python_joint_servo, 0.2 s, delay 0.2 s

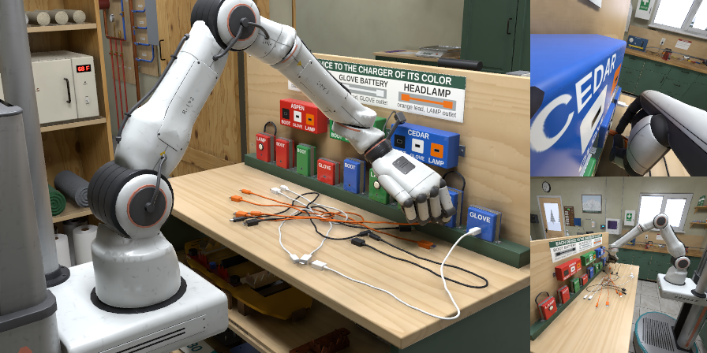R joints -3 31 99 -75 59 129, 723 -116 47, 39 -6 -92, -7 -100 3, 0, tips 24 54 154, 26 78 157, 9 64 89, -14 62 79, -31 60 72. Torso joints 517. Base. Camera -333 -960 570, 55 78 -30, 81 -58 -2
arm.servo_j([-0.058, 0.539, 1.733, -1.300, 1.030, 2.246])
arm.gripper.move(0.000)
arm.move_thumb(0.024, 0.054, 0.154)
arm.move_index(0.026, 0.078, 0.157)
arm.move_middle(0.009, 0.064, 0.089)
arm.move_ring(-0.014, 0.062, 0.079)
arm.move_little(-0.031, 0.060, 0.072)
torso.move(0.517)
base.move(0.000, 0.000, 0.000)

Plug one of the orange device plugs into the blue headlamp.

arm.servo_j([-0.056, 0.556, 1.703, -1.298, 1.031, 2.236])
arm.move_thumb(0.030, 0.083, 0.135)
arm.move_index(0.032, 0.051, 0.139)
arm.move_ring(-0.015, 0.062, 0.079)
arm.move_little(-0.031, 0.060, 0.071)
